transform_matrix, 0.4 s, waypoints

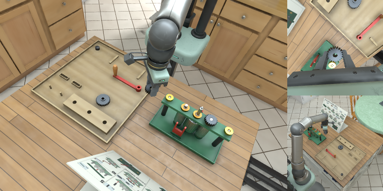R 532 176 194, -1 0 -100, -68 -73 1, 39. Base. Camera 924 331 718, -54 -25 -81, -54 84 10
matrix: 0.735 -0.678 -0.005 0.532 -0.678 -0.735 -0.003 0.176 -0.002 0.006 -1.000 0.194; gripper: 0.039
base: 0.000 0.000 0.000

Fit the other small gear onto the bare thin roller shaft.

matrix: 0.441 -0.898 -0.006 0.501 -0.898 -0.441 -0.004 0.275 0.001 0.007 -1.000 0.194; gripper: 0.000
